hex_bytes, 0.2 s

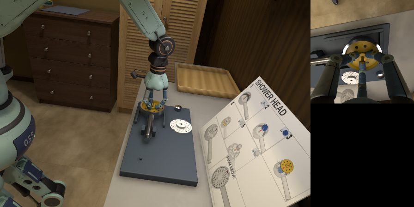R 44 457 743, -1 100 1, 69 0 72, 17, tips 0 -17 146, 15 8 146, -14 8 146. Base. Camera 521, 6 52 85, 99 -12 0

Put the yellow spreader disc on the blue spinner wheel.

7FE80682F800800800FB8800800800800800800800800800800800800
